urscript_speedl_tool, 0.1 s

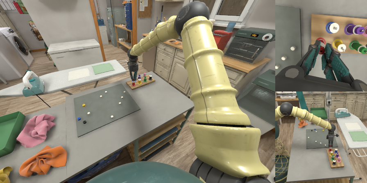R -39 514 801, 0 100 1, 95 0 32, 15. Base. Camera 626, 0 65 76, 100 0 0

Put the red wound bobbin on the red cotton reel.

speedl(in_tool([-0.002, -0.001, 0.056, 0.00, 0.00, 0.00]), a=5)
rq_move(255)
set_base([0.000, 0.000, 0.00])
